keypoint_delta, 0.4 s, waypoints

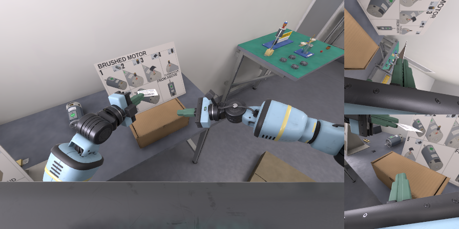R 35 463 375, -91 34 24, 20 -16 97, 0. L -122 396 401, 46 24 86, -8 -95 31, 0. Base. Head 0 52. Camera 1409, 0 78 62, 100 0 0

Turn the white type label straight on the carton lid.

R468466593524553446515556447 L549554471471507511473498513 B500500500
